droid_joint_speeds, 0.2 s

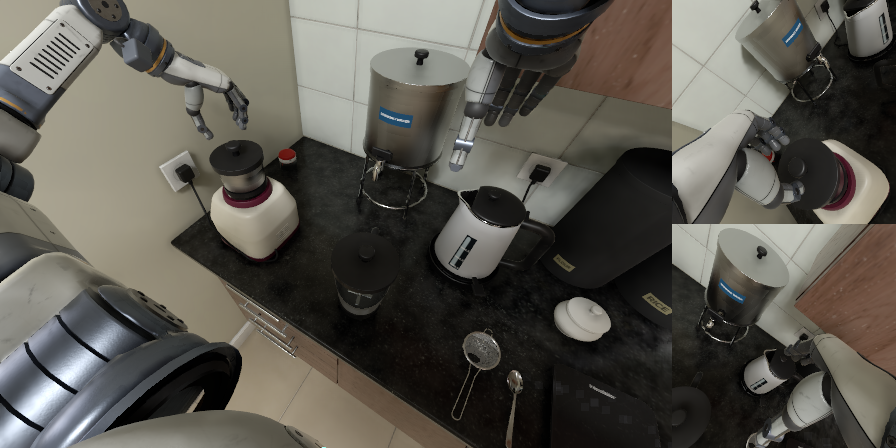R joints 119 9 -81 88 -98 97 -102, 439 56 1313, 0 0 -100, 100 0 0, 96, tips 15 -12 123, 21 106 124, 4 106 125, -13 107 122, -28 104 102. L joints 7 92 11 74 110 -77 -38, 405 488 1206, 2 0 -100, -92 39 -1, 51, tips 15 -14 124, 21 -80 126, 4 -80 126, -12 -80 122, -27 -82 109. Torso joints 706. Head 32 50. Camera 105 41 1493, 54 34 -77, 53 -85 0

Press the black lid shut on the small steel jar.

[0.01, 0.00, -0.01, 0.00, 0.01, -0.01, 0.00, 0.00, 0.000, 0.000, 0.000, 0.000, 0.000, 0.000, 0.000, 0.000, 0.000, 0.000, 0.000, 0.000, 0.000, 0.000, 0.000, 0.15, -0.63, 1.04, 0.39, -0.90, -0.94, 0.45, 0.47, 0.000, 0.000, 0.000, 0.000, 0.000, 0.000, 0.000, 0.000, 0.000, 0.000, 0.000, 0.000, 0.000, 0.000, 0.000, 0.001, 0.00, 0.00]
